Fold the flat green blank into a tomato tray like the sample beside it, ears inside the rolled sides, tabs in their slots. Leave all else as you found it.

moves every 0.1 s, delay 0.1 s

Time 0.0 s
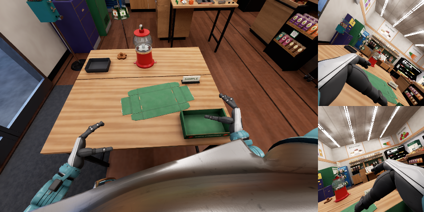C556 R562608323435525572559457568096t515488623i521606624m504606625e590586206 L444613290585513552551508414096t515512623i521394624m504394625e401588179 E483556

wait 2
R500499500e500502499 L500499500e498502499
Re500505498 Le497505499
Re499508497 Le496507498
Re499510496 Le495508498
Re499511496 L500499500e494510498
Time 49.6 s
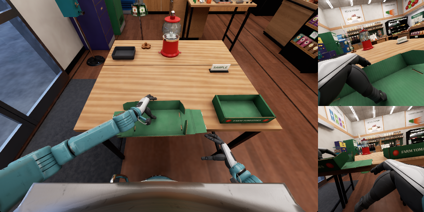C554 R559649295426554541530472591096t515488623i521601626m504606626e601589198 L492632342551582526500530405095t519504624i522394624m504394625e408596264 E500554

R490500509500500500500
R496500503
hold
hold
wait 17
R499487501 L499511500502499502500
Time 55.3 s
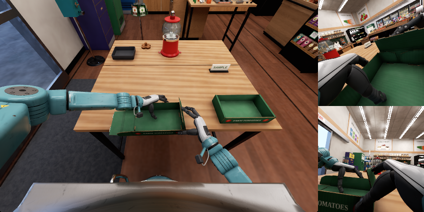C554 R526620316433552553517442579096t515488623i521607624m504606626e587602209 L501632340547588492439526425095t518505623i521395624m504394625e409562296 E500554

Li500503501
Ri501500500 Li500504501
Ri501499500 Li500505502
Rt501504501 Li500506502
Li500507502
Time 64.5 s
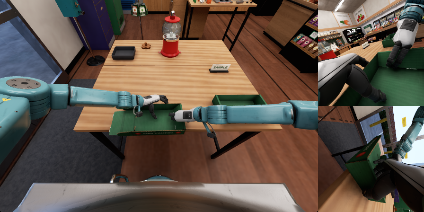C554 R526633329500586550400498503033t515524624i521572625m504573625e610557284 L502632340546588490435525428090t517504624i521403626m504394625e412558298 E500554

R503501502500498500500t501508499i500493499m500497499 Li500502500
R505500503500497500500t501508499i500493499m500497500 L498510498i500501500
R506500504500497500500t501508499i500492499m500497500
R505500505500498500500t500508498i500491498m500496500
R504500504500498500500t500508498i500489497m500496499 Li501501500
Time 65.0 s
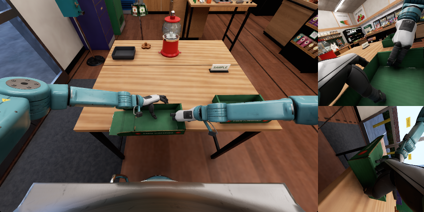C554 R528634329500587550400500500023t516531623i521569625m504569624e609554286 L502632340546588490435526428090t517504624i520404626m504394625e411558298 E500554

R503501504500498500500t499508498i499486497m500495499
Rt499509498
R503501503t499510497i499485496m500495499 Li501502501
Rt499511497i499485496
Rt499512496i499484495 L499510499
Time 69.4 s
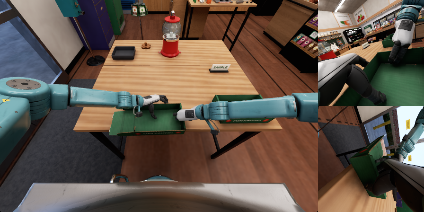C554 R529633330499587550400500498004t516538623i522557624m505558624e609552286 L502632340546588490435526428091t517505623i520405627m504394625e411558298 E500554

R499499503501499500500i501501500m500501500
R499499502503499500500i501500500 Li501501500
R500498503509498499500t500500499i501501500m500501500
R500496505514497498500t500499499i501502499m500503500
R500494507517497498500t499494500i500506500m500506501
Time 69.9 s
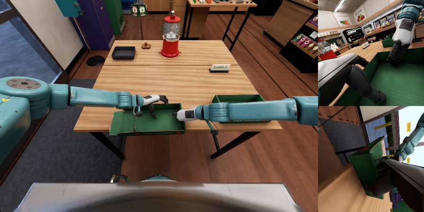C554 R529632331498582557400501495009t517535623i525559625m505560624e610553285 L502632340546588490435526428090t517504623i521405626m504394625e411558298 E500554

R499494508518497498500t498493501i498505501m500504501
R500496508518497497500t498493501i498505501m499505501
R500498508518497496500t499495501i497504501 Li501502501
R500499508518497496500t499496500m500504500e500518488
R500501507517497496500t500498500i499502500m500502500 Li500503501
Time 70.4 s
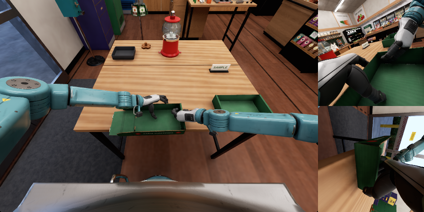C554 R529629336498562579401508491024t515527624i523566625m504566625e613564277 L502632340546588490435525428090t517504623i521405626m504394625e411558298 E500554

R500503504512498498500
R500506501506499499500 Li500502500
R500507501503499500500
R499507501502500500500 Li501501500
R500508500502500500500 Lt492501499
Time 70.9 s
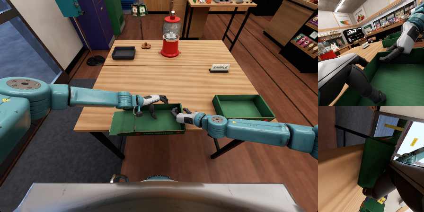C554 R529630338497546589401514490027t515526624i522568625m504568625e612571272 L502632340546588490435526428090t517504624i521405626m504394625e411558298 E500554

R501509500502500500500
R502509500502500499500
hold
hold
hold
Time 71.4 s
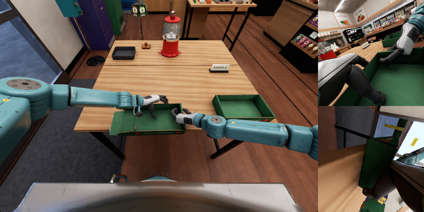C554 R528631338497546589401514490027t515526624i522568625m504568625e612572272 L502632340546588490435526428090t517504623i521404626m504394625e412558298 E500554

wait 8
Li500502501
hold
hold
hold
Li501502500
Lt493501500
Li501501500
Li501500500
hold
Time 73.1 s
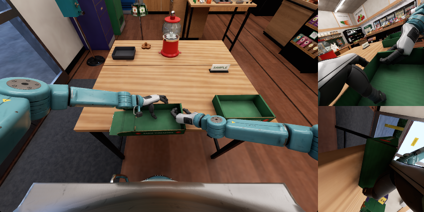C554 R528631338498547588401514490027t515526624i522568625m504568625e612572273 L502632340546588490435526428090t517504624i521404626m504394625e412558298 E500554

hold
hold
hold
hold
Li500501500
Lt492502499
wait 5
Li500501500
Li500502500
hold
hold
Li501502501
hold
Li501503501
hold
hold
Lt493502499
hold
hold
hold
Li500502500
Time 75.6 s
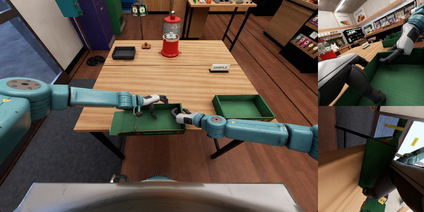C554 R528631338498547588401514490027t515526624i522568625m504568625e612572273 L502632340546588490435526428090t517504623i521405626m504394625e412558298 E500554

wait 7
Li500502501
R501503500503500500500t500498500i500502500m500502500 Li500503501
R502493498500500500500
R501485496497500501500t500496500i499504500m500504500
R501481495495501503500 Li501502500
R500483494494502504500t500496500i500504500m500504500 L499509498i501501500
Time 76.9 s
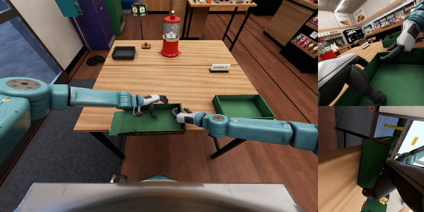C554 R529628337498550587401513490032t515524624i521570625m504571625e613569273 L502632340546588490435526428090t517505623i520405627m504394625e411558298 E500554

R501485495494503504500t500496500i500504500m500504500 L499508498
R500487496494503504500t500496500i500504500m500504500 L499506498
R500488496493503505500t500495500i500504500m500504500 L499502498
R500489496493504505500i500503500m500503500 L499497499i501501500
R499491498492504506500t500495500i500504500m500504500 L499492500
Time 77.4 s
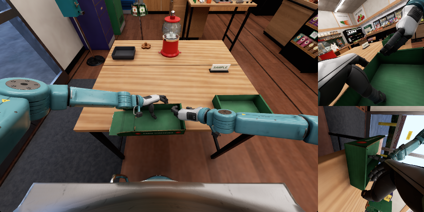C554 R529620334498560580400504494044t515518624i521577625m504577625e616562274 L502632339546588490435526428090t516505623i521405627m504394625e411558298 E500554

R498492500492505508500 L500488500t500502500i500495499
R497493501491507510500t500496500i500504500m500504500 L499486499503500499500t504505501i500490498
R495494500489508511500t500497500i500503500m500503500 L497485498505500499500t504503501i500493499m500503500
R492494500489509512500t500497500i500503500m500503500 L493484495507501498500t503503500i500494499m500501500
R490494501489509513500t500497500i500503500m500503500 L489482493508501498500t502500500i500499500m500501500
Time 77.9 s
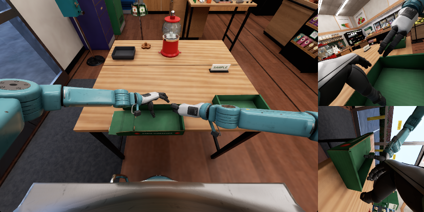C554 R527616333496572570401489505055t515512624i521582625m504582625e617560274 L501626339547588494436530430096t514510624i521398625m504395625e406558296 E500554

R490494501489508512500t500497500i500503500 L485480490509500498500
R489494501490508512500t500497500i500503500m500503500 L482479488509500498500t500499500i500502500m500502500
R487495501490509512500 L479480486509501498500i500501500
R487496501489509512500t500497500i500503500m500503500 L478482485509501498500t500497501i500501500m500501500
R487496501489509513500e494507503 L478486484509500498500t500498500i500501500m500502500
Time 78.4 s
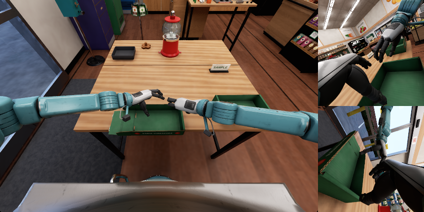C554 R521614333488582555408470525063t515508624i521586626m504586625e615564274 L493615334550586508436543436096t515509624i521398625m504397625e392562284 E500554

R487496501490508513500t501497500i500503500m500503500e494508502 L478490483508500499500t500497501i500502501m500501501
R488496502490508512500 L479494483508501499500t500494501i500504501m500502500
R489497502489509512500t500496500i500503500m500503500 L479498483508502498500t500497500i500504500m500504500
R490498503489509512500 L477501480507502498500t500494501i500503501m500502500
R490499503490508512500t500497500i500503500m500503500 L475501477506501499500t500501499i500498499m500501500
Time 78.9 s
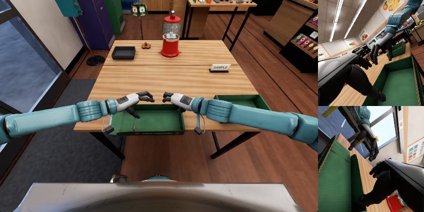C554 R514612333476588541422458547071t515504624i521590626m504590625e611569275 L481609326553583521437554445087t515503625i521402626m504400625e380564269 E500554

R492499503490508512500t500498500 L475501474506501499500t500499500i499500500m500501500
R494499503491509512500t500497500i500503500m500503500 L475502473507501499500t500491501i499507501m500504500
R495500504493511512500t500497500i500503500m500503500 L476503473507502499500t500499500i500496499
R496502504496512511500t500497500i500503500m500503500 L479503474506502499500t500500499i501498498m500504500
R497504505498513511500t500496500i500504500m500504500 L484503477506501499500t500498500i501493499m500502500
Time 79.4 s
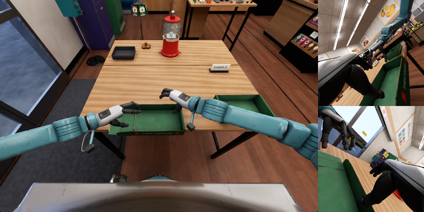C554 R510611334462587531442452566080t515500624i521594626m504594625e608577273 L468610313555578530436562454077t515498625i520408628m504404625e371564248 E500554

R497505505499514511500 L490504481506501499500t500501500i500495499
R497507506499514510500t500496500i500504500m500504500 L496506485504501499500i500500499
R497508507500514510500m500503500 L500509489502501499500i500503499
R497510507500514510500t500495500i500504500m500505500 L501514491
R497511507499514510500t500497500 L502519492i500499500m500501500
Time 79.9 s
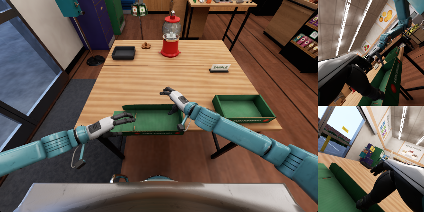C554 R508614338454580538471446579091t515494624i521601626m504600625e599592262 L463612303557575535437567461080t515500625i521404626m504405625e370565236 E500554

R497511508499514510500t500495499i500504499m500506500e472524478 L502523493t500489500i500506501m500505500
R496514507500512509500e472521479 L501521495t500499500i500502500m500501500
R492523503500507505500e475517483 L500512498t500493500i500507500m500502500
R491527500 Lt500506499i500498499m500497500
R495522500 Lm500498500
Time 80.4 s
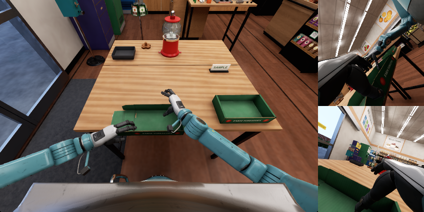C554 R506620341451573547496444583096t515488623i521605624m504606625e586604251 L464621300557574535437567461073t515495625i521407626m504408625e372571234 E500554

R498516500 Li500497500
R500513500
R500513499 Lt500501500
hold
L500501501
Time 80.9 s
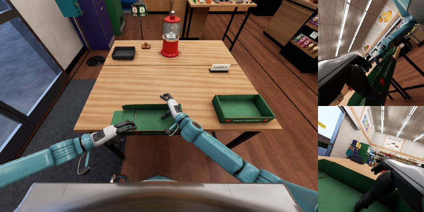C554 R504628341451573547497444583096t516490624i521606624m504607625e582606249 L464621301557574535437567461079t515500624i521406626m504406625e372571234 E500554

Rt498495498
hold
Rt497494498
Rt497493498
Rt497492497 L499500503
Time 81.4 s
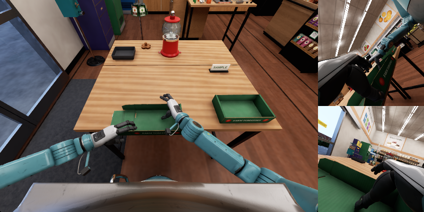C554 R504628341451574545496446584096t517492624i521606624m504607625e583605250 L464621300557574535437567461079t515500624i521406626m504406625e372571234 E500554

Rt497491497 L498500503
Rt496490496
Rt496490496
Rt496490496
Rt496489496 L500501502
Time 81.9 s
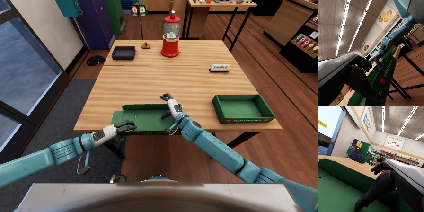C554 R504628341451574546496446584096t516491624i521606624m504607625e583605250 L464621301557574535437567461079t515500624i521406626m504406625e372571234 E500554

L494500513
Rt496488495 L487499527500502500500
L489498535
Rt495488495 L498498537
Rt495488495 L511498533500503500500
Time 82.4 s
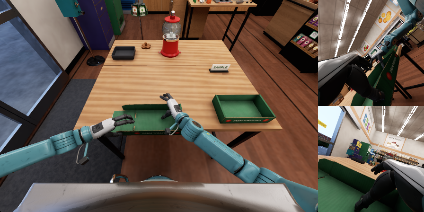C554 R504628341451574546497446584096t516490624i521606624m504607625e583605250 L460621310557574534436567462080t516501624i521406626m504406625e372569241 E500554

Rt495487495 L520498528500506500500
L527499520500510500500
Rt495487494 L531499511500514500500t498499500e516504534
L531500502500516500500e516502531
Rt495486494 L530501494500516500500
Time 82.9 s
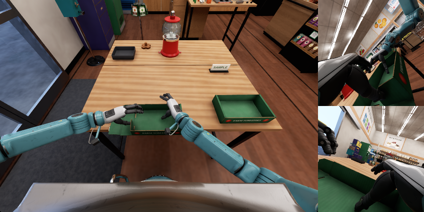C554 R504628341451574546497446584096t516489624i521606624m504607625e583605250 L471620322562574526431567472080t515501624i521406626m504406625e379572259 E500554

L528501486500514500500
L525501479500512500500t500498501
Rt495486494 L516501484500508500500
L505500494
Rt495485493 L491500509499496500500t501499500
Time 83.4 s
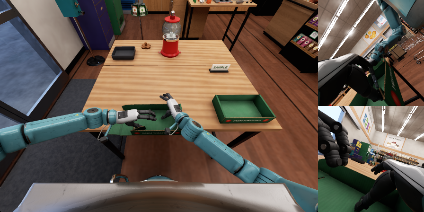C554 R504628341451574546497446584096t516489623i521606624m504607625e583605250 L485621314566574511426567489080t514500625i521406626m504406625e384572269 E500554

L479499521500490500500
Rt494485493 L472499521500486500500t502500500
L469500514500484500500t501501500
L468500505500483500500
L469501498500483500500
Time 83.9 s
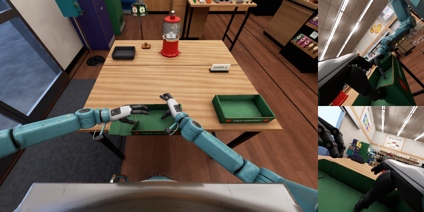C554 R504628341451574546497446584096t516488623i521606624m504607625e583605250 L475620321563575522430567476079t515500625i521406626m504406625e380571262 E500554

Rt494485493 L479501497500488500500
L492501499
hold
hold
Rt494484492
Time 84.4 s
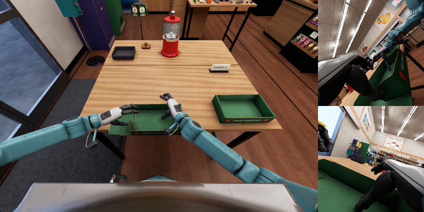C554 R504628341451574546497445584096t515488623i521606624m504607625e582605250 L465620321558575532435567464079t515500625i521406626m504406625e376572252 E500554

hold
hold
L501500500
hold
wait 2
L497489517500497500500
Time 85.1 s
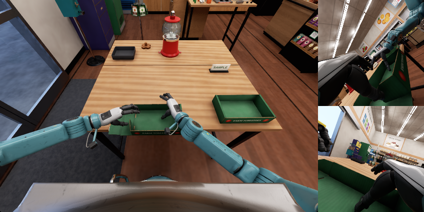C554 R504628342451574546497445584096t515488623i521606624m504607625e582605250 L466620321558575532435567464079t515500625i521406626m504406625e376572252 E500554

L494478534500495500500
L493478542500494500500
L493485544500493500500
L494492548500495500500
L496499552500497500500
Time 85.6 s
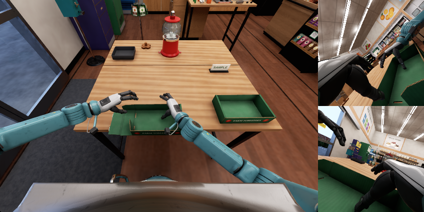C554 R504628342451574546497445584096t515488623i521606624m504607625e582605250 L463612337555574537438567459079t515500625i521406626m504406625e377568260 E500554

R500511499 L499503546
L502507534500499500500
R500511498 L505519517500499500500
L505529503
L498523488
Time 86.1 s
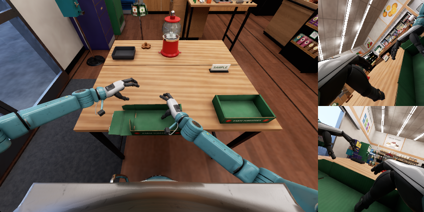C554 R504628342451574546497445584096t515488623i521606624m504607625e582605250 L463615356555574539439567457079t515500625i521406626m504406625e387570273 E500554

Rt494486493 L491509476
L492501470
Rt494487494 L499501468
Rt495488494 L509501470
R500510498 L517501475
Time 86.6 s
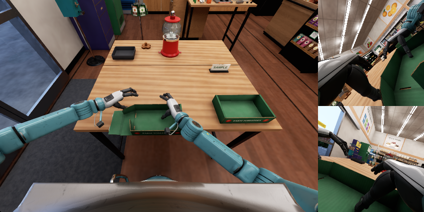C554 R504628342451574547497445584096t515488623i521606624m504607625e582605250 L461621345554574539440567457079t514500625i521406626m504406625e383574264 E500554

R500510499 L525501483
L530501490t502501499
L532500499
L531500507
L527500516t502500500
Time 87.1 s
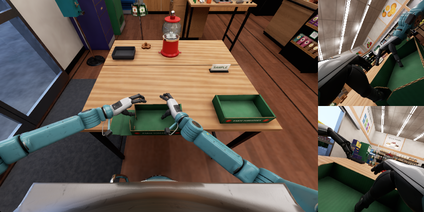C554 R504628342451574547497445584096t515488623i521606624m504607625e582605250 L474621337554574539439567457080t515501624i521406626m504406625e385579261 E500554

L522500520
L513500514t501499501
L502500503
L484501489
Rt494488494 L468501480t499498500
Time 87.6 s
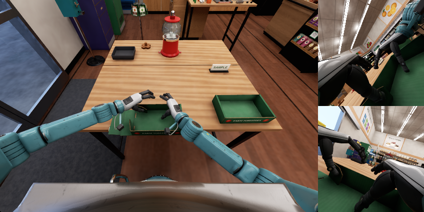C554 R504628342451574547497445584096t515488623i521606624m504607625e582605250 L483621343554574539439567457081t516502624i521406626m504406625e391581269 E500554

L457501487
L457500498t499500500
L472500503
L490501502
Rt495489495
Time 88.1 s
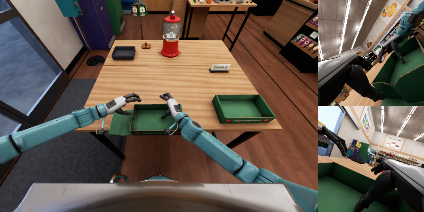C554 R504628342451574547497445584096t515488623i521606624m504607625e582605250 L465621338554574539440567457080t516501624i521406626m504406625e381575259 E500554

hold
hold
hold
L491498479503499504500t500501500i500498500m500498500
L482496457505498509500t500503500i500497500m500497500
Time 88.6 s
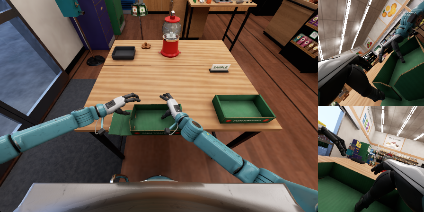C554 R504628341451574546497445584096t515488623i521606624m504607625e582605250 L465621337554574540439567457080t516501625i521406626m504406625e381575259 E500554

L478497450506498511500m500497500
L478499456507499511500t500502500i500498500m500497500
L477501463508499511500
L477503466508498512500t500501500
L476506468508498512500
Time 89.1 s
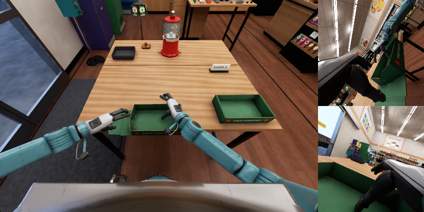C554 R504628341451574546497445584096t515489623i521606624m504607625e582605250 L452620314537578551428558463087t515504624i521402626m504402625e372570236 E500554

L475509470508498513500t500501500i500499500m500499500
L474512471508497513500
L473514472508497513500t500501500i500499500m500499500
L474516474508497514500
L477518478508497514500t500501500i500499500m500499500
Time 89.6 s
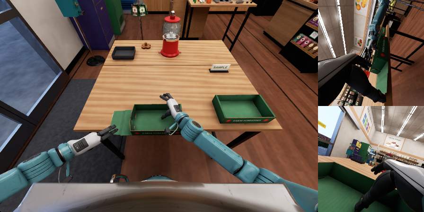C554 R504628342451574546497445584096t515489623i521606624m504607625e582605250 L438625299516575564417545468090t515506624i521401626m504401625e373566212 E500554

Rt494489495 L483519483508497514500
L487520489509498513500t500502500i500498500m500498500
L491526495510498512500i500499500
L494534499511498512500i500499500m500498500
L496537502511499511500t500501500
